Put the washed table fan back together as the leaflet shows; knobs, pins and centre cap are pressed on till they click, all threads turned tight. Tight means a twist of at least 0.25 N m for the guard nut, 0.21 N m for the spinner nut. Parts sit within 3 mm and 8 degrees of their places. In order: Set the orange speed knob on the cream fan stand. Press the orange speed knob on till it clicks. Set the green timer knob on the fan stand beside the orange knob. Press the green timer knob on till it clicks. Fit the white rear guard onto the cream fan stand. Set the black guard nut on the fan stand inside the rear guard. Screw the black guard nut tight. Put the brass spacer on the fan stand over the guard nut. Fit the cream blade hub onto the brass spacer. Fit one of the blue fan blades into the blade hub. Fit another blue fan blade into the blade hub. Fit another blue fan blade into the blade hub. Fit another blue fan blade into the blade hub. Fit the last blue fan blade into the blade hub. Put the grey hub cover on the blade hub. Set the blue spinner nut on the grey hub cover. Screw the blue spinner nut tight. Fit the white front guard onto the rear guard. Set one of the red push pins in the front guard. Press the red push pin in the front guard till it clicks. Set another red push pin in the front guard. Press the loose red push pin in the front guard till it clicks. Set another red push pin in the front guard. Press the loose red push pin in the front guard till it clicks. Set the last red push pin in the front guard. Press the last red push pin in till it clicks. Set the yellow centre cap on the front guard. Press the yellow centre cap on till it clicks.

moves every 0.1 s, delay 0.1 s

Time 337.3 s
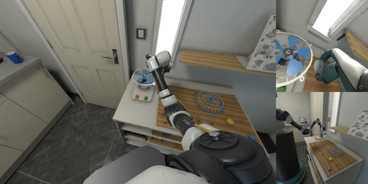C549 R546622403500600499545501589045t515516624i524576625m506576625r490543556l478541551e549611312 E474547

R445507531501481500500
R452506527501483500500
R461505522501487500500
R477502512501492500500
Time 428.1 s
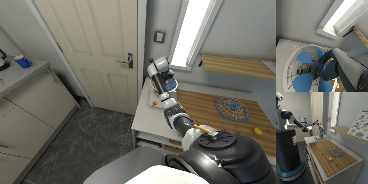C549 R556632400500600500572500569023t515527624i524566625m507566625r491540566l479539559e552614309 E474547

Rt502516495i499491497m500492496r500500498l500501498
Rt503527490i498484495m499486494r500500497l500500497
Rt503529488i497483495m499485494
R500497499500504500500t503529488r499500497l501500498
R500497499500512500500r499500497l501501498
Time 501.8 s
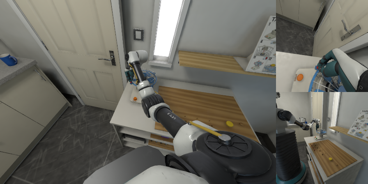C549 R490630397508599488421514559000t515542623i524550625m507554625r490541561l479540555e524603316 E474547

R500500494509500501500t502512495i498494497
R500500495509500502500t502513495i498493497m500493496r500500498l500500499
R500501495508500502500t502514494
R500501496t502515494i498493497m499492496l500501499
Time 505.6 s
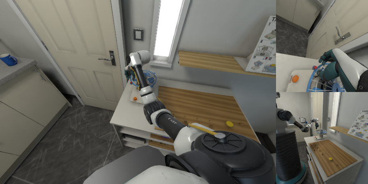C549 R491624395506600502421504561025t515527624i524567625m506567626r490540565l478539558e526609313 E474547

hold
R505499491500504500500t500501500i500499500m500499500
R514499478500511500500
R526499462500519501500
R534498451501526501500
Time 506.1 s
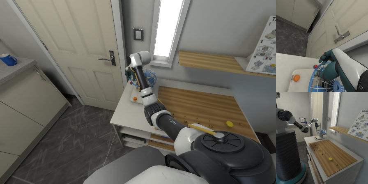C549 R493624392506600501424504565024t515527624i524566626m506566626r490540566l478539559e527611310 E474547

R539498444500529501500
R540499442500531500500
R540500442499531500500
R541502443499532501500
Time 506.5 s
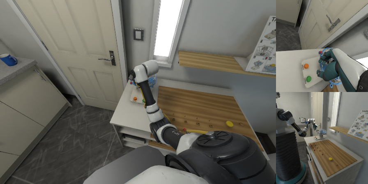C548 R508624371504600500455502589024t515527624i524566626m506566626r490540566l478539559e536627291 E474547

R542505445499532501500
R544510447500533501500
R544514451500533500500
R544518455500532500500
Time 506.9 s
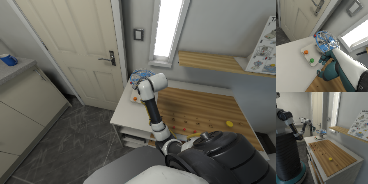C548 R525627352502600499495501600024t515527624i524566626m506566626r490540566l478539559e543634273 E474547

R545522459500532500500
R545527462500532500500
R546531465500533500500
R546534467500533499500
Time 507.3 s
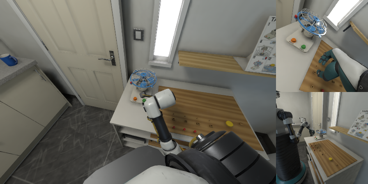C548 R542636337500600499536501593024t515527624i524566626m506566626r490540566l478539559e558635254 E474547

R546535469500533499500
R545536470501532500500
R542534472501530500500
R537529476501526500500
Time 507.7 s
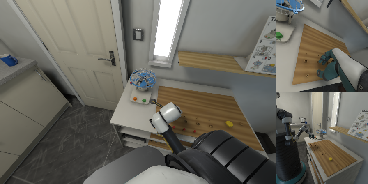C548 R559649326500600500571500571024t515527624i524566626m506566626r490540566l478539559e579627240 E474547

R525520483500519500500
R512510491500511500500
hold
hold
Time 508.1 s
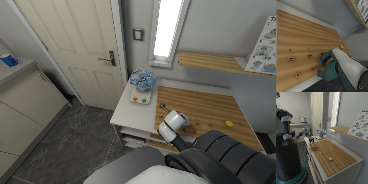C548 R568656320500600500584500554024t515527624i524566626m506566626r490540566l478539559e586623238 E474547

hold
R499499501
R499501501
R499509501
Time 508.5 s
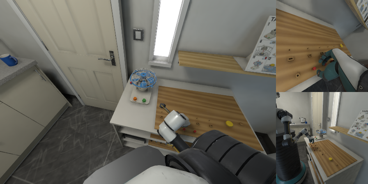C548 R568656320500600500585500553024t515527624i524566626m506566626r490540566l478539559e586623238 E474547

R499518501
R499522501
R499522500
R499520500
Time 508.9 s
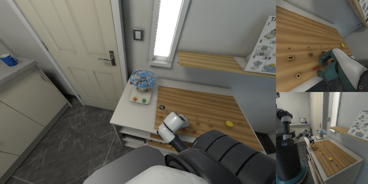C548 R568663320500600500585500553024t515527624i524566626m506566626r490540566l478539559e583624235 E474547

R499517500
R499511500
hold
hold
